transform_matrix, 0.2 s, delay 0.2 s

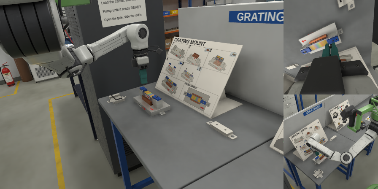R 653 419 111, 0 -1 -100, 6 100 -1, 9. Base. Camera 425 -443 447, 21 88 -42, 95 -28 -11
matrix: -0.998 0.059 0.001 0.653 0.059 0.998 -0.006 0.419 -0.001 -0.006 -1.000 0.111; gripper: 0.009
base: 0.000 0.000 0.000

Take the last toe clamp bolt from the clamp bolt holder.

matrix: -1.000 -0.002 -0.001 0.648 -0.002 1.000 0.006 0.430 0.001 0.006 -1.000 0.099; gripper: 0.000
